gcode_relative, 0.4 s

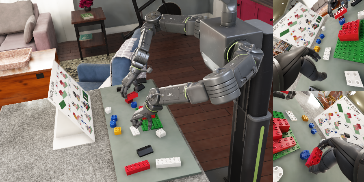R 495 -160 75, -2 -1 -100, 92 39 -3, 58, tips 13 4 105, 20 75 105, 5 75 105, -8 34 48, -18 34 44. L 498 139 79, -2 1 -100, -78 63 2, 45, tips 12 -11 104, 20 -68 105, 5 -69 105, -8 -34 55, -18 -33 50. Base. Camera 670 1156 853, -13 -86 -50, -97 21 -9

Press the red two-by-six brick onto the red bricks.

T1 G91 G1 X-36.9 Y52.0 Z8.3 A-0.2 B-0.2 C-14.7 S43.3
T1 M100 (thumb) 0.6 1.2 -0.1
T1 M100 (index) -0.1 0.0 0.4
T1 M100 (middle) 0.0 -1.5 -0.5
T1 M100 (ring) 0.1 1.2 -1.0
T2 G91 G1 X32.7 Y81.2 Z-5.9 A-0.2 B0.3 C-20.8 S45.6
